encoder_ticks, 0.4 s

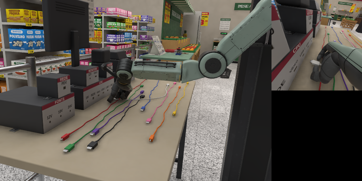R joints 85 34 55 -44 -75 118, -8 -706 -2, -7 -47 -88, -99 12 2, 15, tips 22 32 128, 23 79 130, 8 52 82, -13 49 74. Torso joints 653. Base. Camera 1003 -298 341, -93 -27 -25, -29 96 4
3015,2435,2676,1543,1189,3385,15,22,32,128,23,79,130,8,52,82,-13,49,74,653,0,0,2048

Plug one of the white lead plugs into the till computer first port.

3015,2434,2686,1544,1183,3379,17,23,29,130,23,79,131,8,53,89,-13,48,80,653,0,0,2048
